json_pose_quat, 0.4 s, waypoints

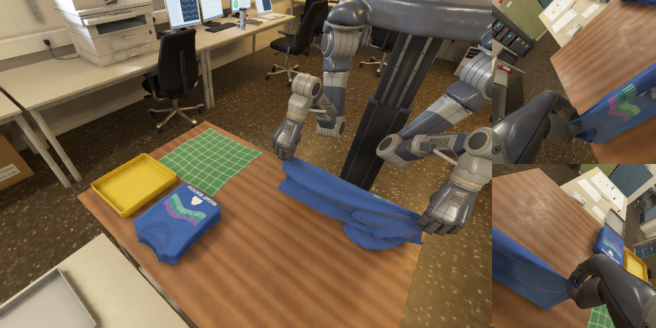R 384 -180 968, -23 0 -97, 97 0 -23, 0, tips 16 43 122, 22 58 125, 4 56 124, -13 53 122, -28 55 109. L 386 238 968, -23 0 -97, -97 0 23, 0, tips 16 -41 122, 21 -57 125, 5 -56 125, -12 -52 122, -27 -54 110. Base. Camera 977 95 1514, -58 -46 -68, -63 78 1
{"right": {"position": [0.384, -0.180, 0.968], "rotation": [0.083, -0.702, -0.703, 0.083], "gripper": 0.000, "thumb": [0.016, 0.043, 0.122], "index": [0.022, 0.058, 0.125], "middle": [0.004, 0.056, 0.124], "ring": [-0.013, 0.053, 0.122], "little": [-0.028, 0.055, 0.109]}, "left": {"position": [0.386, 0.238, 0.968], "rotation": [0.083, 0.701, -0.703, -0.081], "gripper": 0.000, "thumb": [0.016, -0.041, 0.122], "index": [0.021, -0.057, 0.125], "middle": [0.005, -0.056, 0.125], "ring": [-0.012, -0.052, 0.122], "little": [-0.027, -0.054, 0.110]}, "base": [0.000, 0.000, 0.000]}

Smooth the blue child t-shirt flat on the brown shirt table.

{"right": {"position": [0.411, -0.181, 0.946], "rotation": [0.100, -0.699, -0.701, 0.102], "thumb": [0.016, 0.053, 0.118], "index": [0.021, 0.049, 0.122], "middle": [0.005, 0.053, 0.123], "ring": [-0.013, 0.052, 0.122], "little": [-0.027, 0.054, 0.109]}, "left": {"position": [0.412, 0.238, 0.945], "rotation": [0.099, 0.699, -0.701, -0.098], "gripper": 0.001, "thumb": [0.017, -0.052, 0.118], "index": [0.021, -0.048, 0.122], "middle": [0.005, -0.053, 0.124]}}
